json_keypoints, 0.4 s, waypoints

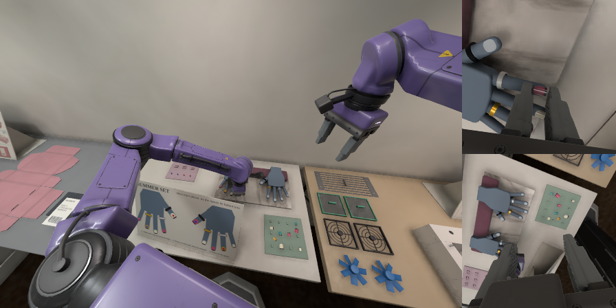R 498 -96 423, 0 0 -100, -71 -71 1, 60. L 470 147 69, 13 6 -99, -91 -39 -14, 19. Base. Camera 123 32 705, 63 27 -73, 40 -92 0
{"right": {"points": [498.1, -96.0, 542.8, 525.8, -68.0, 422.6, 469.3, -124.7, 423.0]}, "left": {"points": [454.8, 139.5, 187.9, 452.1, 139.4, 66.4, 488.0, 154.9, 72.0]}, "base": [0.0, 0.0, 0.000]}

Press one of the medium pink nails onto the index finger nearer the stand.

{"right": {"points": [498.4, -96.2, 542.8, 526.1, -68.1, 422.6, 469.6, -124.8, 423.0]}, "left": {"points": [458.6, 140.2, 195.9, 452.4, 137.5, 74.5, 488.4, 153.1, 78.7]}}
